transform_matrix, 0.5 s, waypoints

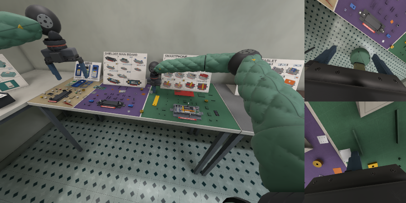R 880 -160 12, 0 0 -100, -49 -87 0, 0. L 669 285 279, 0 0 -100, 0 -100 0, 110. Base. Camera 148 -14 486, 78 -14 -62, -17 -98 0
right matrix: 0.872 -0.489 -0.002 0.880 -0.489 -0.872 -0.003 -0.160 0.000 0.003 -1.000 0.012; gripper: 0.000
left matrix: 1.000 0.001 -0.002 0.669 0.001 -1.000 0.001 0.285 -0.002 -0.001 -1.000 0.279; gripper: 0.110
base: 0.000 0.000 0.000

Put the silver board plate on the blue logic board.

right matrix: 0.941 -0.339 0.000 0.892 -0.339 -0.941 -0.003 -0.145 0.001 0.002 -1.000 0.011
left matrix: 1.000 0.001 -0.003 0.670 0.001 -1.000 0.000 0.286 -0.003 0.000 -1.000 0.278
